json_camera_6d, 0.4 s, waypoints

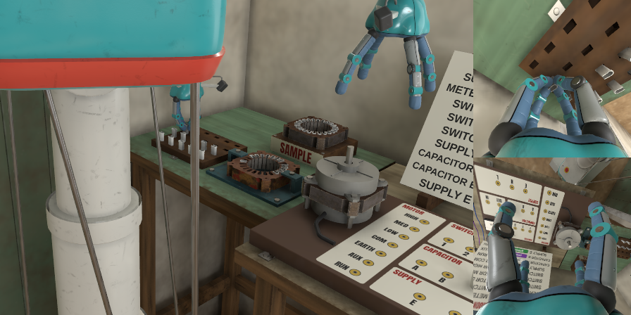R 218 -105 806, -6 92 40, -28 -40 87, 126, tips 0 -73 123, 72 0 123, 0 72 123, -72 0 123. L -127 -84 1416, -4 91 41, 73 31 -61, 10, tips 0 12 123, 8 0 123, 0 -12 123, -10 0 124. Base. Camera 534, 6 -92 -40
{"right": {"position": [0.218, -0.105, 0.806], "rotation": [-0.958, 0.059, -0.281, -0.281, -0.397, 0.874], "gripper": 0.126, "thumb": [0.000, -0.073, 0.123], "index": [0.072, 0.000, 0.123], "middle": [0.000, 0.072, 0.123], "ring": [-0.072, 0.000, 0.123]}, "left": {"position": [-0.127, -0.084, 1.416], "rotation": [0.683, -0.272, 0.678, 0.729, 0.308, -0.611], "gripper": 0.010, "thumb": [0.000, 0.012, 0.123], "index": [0.008, 0.000, 0.123], "middle": [0.000, -0.012, 0.123], "ring": [-0.010, 0.000, 0.124]}, "base": [0.000, 0.000, 0.000]}

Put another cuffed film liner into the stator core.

{"right": {"position": [0.218, -0.104, 0.806], "rotation": [-0.958, 0.059, -0.281, -0.281, -0.397, 0.873], "gripper": 0.126, "thumb": [0.000, -0.073, 0.123], "index": [0.072, 0.000, 0.123], "middle": [0.000, 0.072, 0.123], "ring": [-0.072, 0.000, 0.123]}, "left": {"position": [-0.124, -0.112, 1.401], "rotation": [0.702, -0.264, 0.661, 0.711, 0.315, -0.629], "gripper": 0.000, "thumb": [0.000, 0.007, 0.121], "index": [0.004, 0.000, 0.121], "middle": [0.000, -0.004, 0.120], "ring": [-0.004, 0.000, 0.121]}, "base": [0.000, 0.000, 0.000]}
